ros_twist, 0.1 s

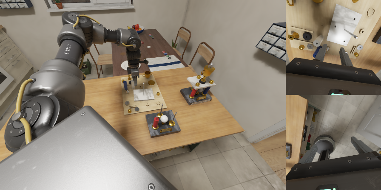R 527 -352 265, 0 0 -100, 0 -100 0, 110. L 519 476 131, 0 -1 -100, -61 -79 1, 42. Base. Head 41 48. Camera 110 52 637, 51 44 -74, 65 -76 0

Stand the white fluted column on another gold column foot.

right_twist: {linear: {x: 0.000, y: 0.000, z: 0.000}, angular: {x: 0.00, y: 0.00, z: 0.00}}
right_gripper: {position: 0.110}
left_twist: {linear: {x: 0.058, y: 0.126, z: -0.035}, angular: {x: 0.00, y: 0.00, z: 0.00}}
left_gripper: {position: 0.042}
cmd_vel: {linear: {x: 0.000, y: 0.000}, angular: {z: 0.00}}
head: {pan: 0.00, tilt: 0.00}
